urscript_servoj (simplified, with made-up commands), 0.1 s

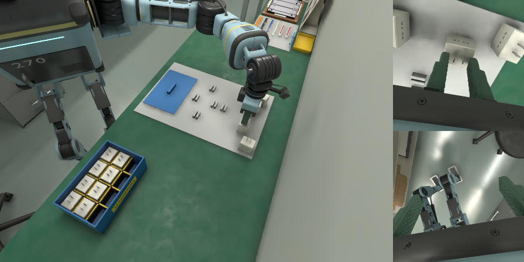R joints 152 75 -76 141 -51 109 -91, 280 -298 258, 0 0 -100, -26 -97 0, 110. L joints 117 68 -81 74 -93 92 48, 541 549 77, 0 0 -100, 68 -73 0, 27. Torso joints 313. Base. Camera 908 152 682, -51 29 -81, 43 90 5
right: servoj([2.6540, 1.3049, -1.3225, 2.4575, -0.8918, 1.8979, -1.5944])
right: rq_move(0)
left: servoj([2.0438, 1.1827, -1.4182, 1.2838, -1.6250, 1.6132, 0.8451])
left: rq_move(192)
set_torso([0.313])
set_base([0.000, 0.000, 0.0000])

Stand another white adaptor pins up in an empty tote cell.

left: servoj([2.0276, 1.1839, -1.4203, 1.2855, -1.6261, 1.5931, 0.8465])
